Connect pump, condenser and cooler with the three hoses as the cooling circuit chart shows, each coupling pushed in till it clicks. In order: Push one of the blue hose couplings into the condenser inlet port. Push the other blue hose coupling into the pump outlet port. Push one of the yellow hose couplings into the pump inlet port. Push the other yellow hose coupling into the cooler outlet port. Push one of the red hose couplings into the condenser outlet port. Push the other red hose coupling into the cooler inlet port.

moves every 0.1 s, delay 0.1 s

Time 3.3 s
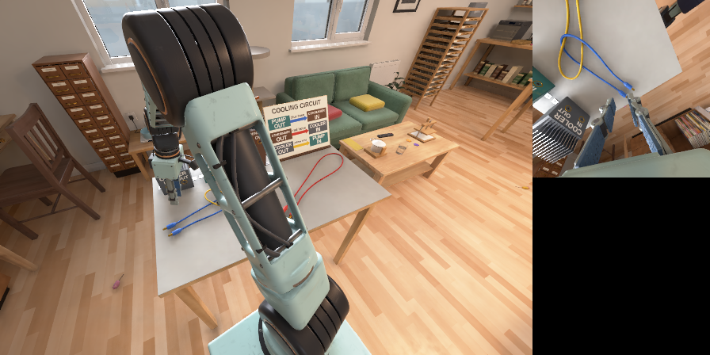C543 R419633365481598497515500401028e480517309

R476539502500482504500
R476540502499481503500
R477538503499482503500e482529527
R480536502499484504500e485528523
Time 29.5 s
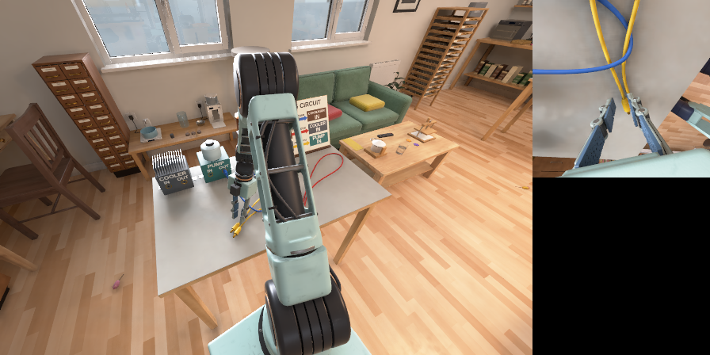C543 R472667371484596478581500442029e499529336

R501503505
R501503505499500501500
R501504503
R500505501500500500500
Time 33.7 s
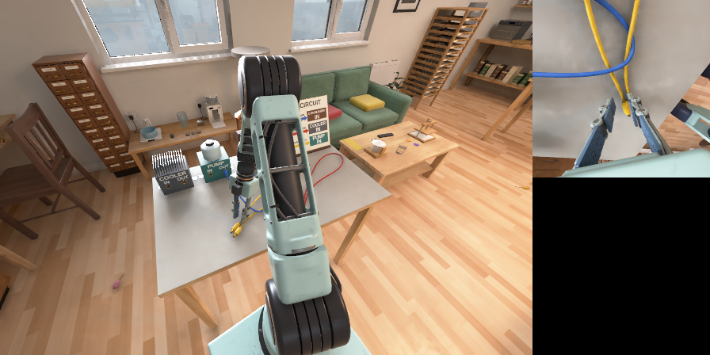C543 R473667372484596476583500444029e500530337

R502500506
R502499505500499501500
R502499505
R502500505
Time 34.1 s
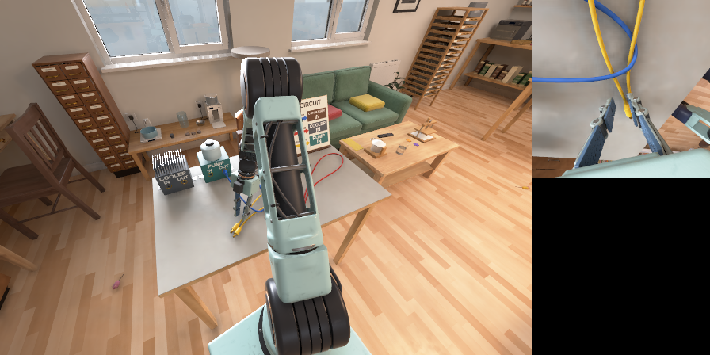C543 R474667374483596476583501445029e501531338

R502500505
R502500505
R502501506499499500500
R502501506
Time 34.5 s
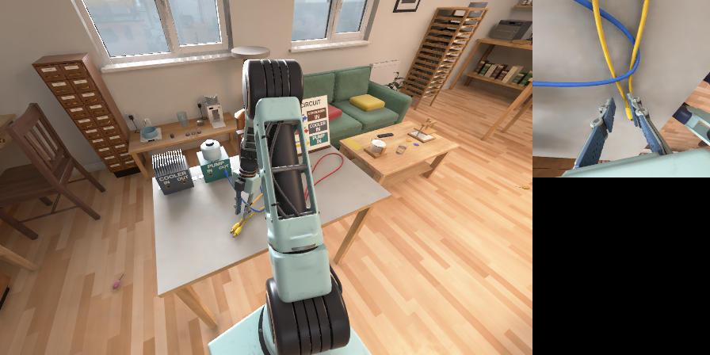C543 R475667377483596476584501445029e502532340

R502501505
R502500505
R501501505
R501504503
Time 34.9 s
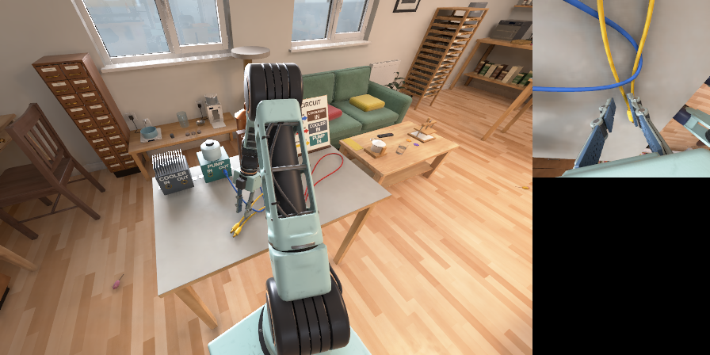C543 R475667379483595475584500445029e502534341

R500505501
R500506500
R500506500
R500505500
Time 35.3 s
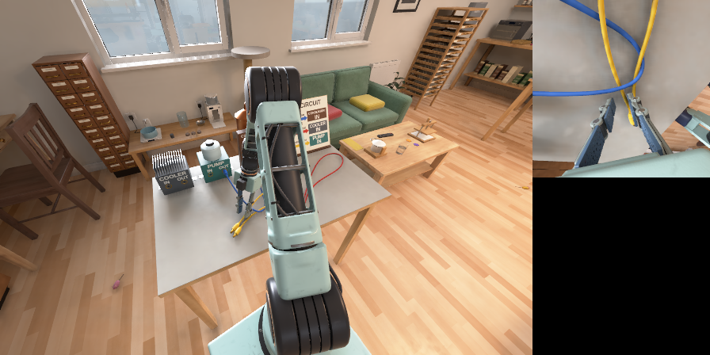C543 R476670379484595475584500445029e502535342

R499505500
R499506500
R500506500
R500500500
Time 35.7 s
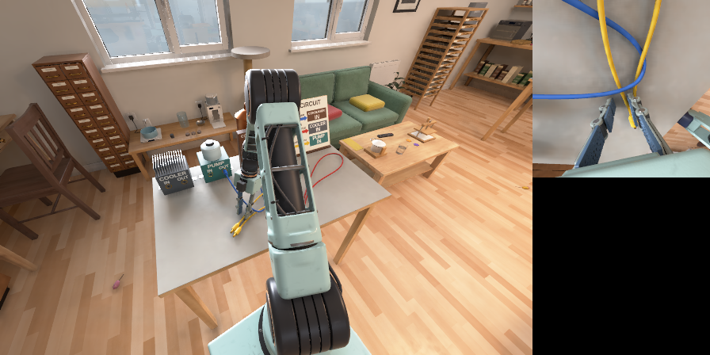C543 R475671379484595475584500445029e502536343

hold
hold
hold
hold
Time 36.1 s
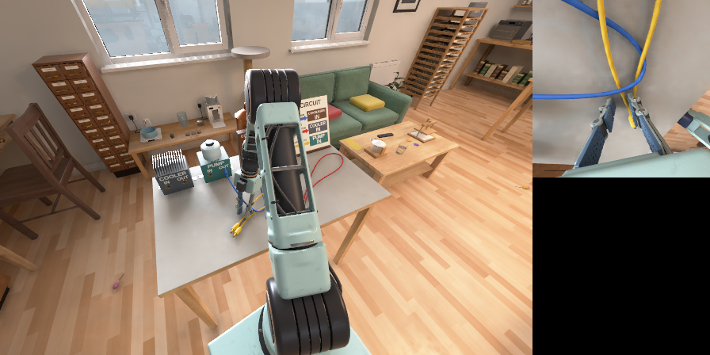C543 R476671379484595475584500445029e502536343

hold
R499500493
R497499486500500499500
R496499481
R496499482
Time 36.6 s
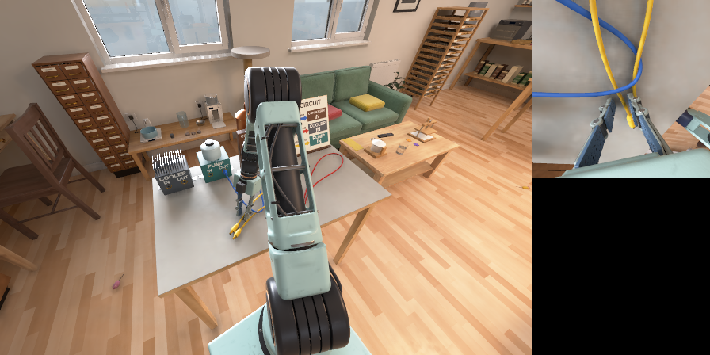C543 R475671375484596475584500445029e501534341

R496500483
R495500485
R494500487
R494500489
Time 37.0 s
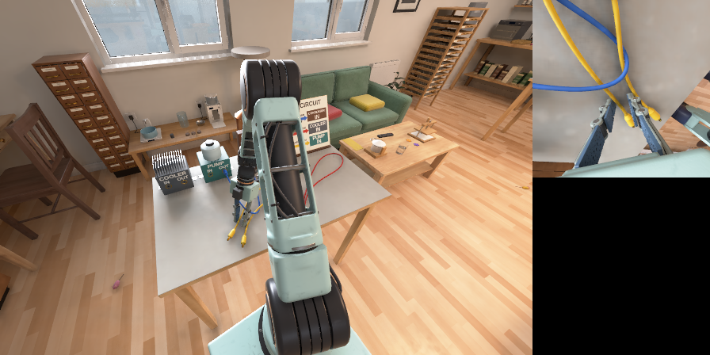C543 R473671368484596476584500445029e500531338

R494500491
R495500493
R495500496
R496501497
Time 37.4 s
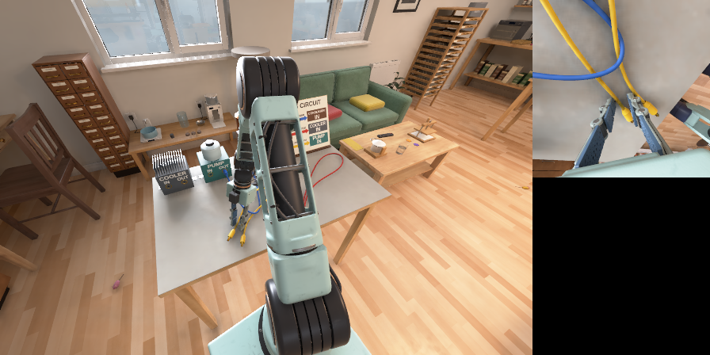C543 R470671364484596475584500445029e499530337

hold
R500500499
hold
hold
R499499498501492500500
